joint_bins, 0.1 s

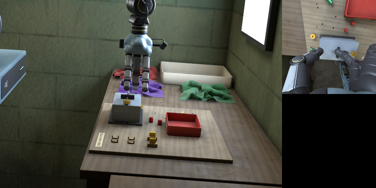R joints -56 33 -23 113 21 37 112, 536 377 936, 1 2 -100, -4 -100 -2, 35, tips 0 -30 175, 30 123 159, 0 28 178, -30 125 157. Torso joints 517. Camera 444 -1261 1326, 7 96 -26, 100 -5 7

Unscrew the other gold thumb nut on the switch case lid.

122 126 117 136 138 126 159 59 128 128 128 128 128 128 128 128 128 128 128 128 128
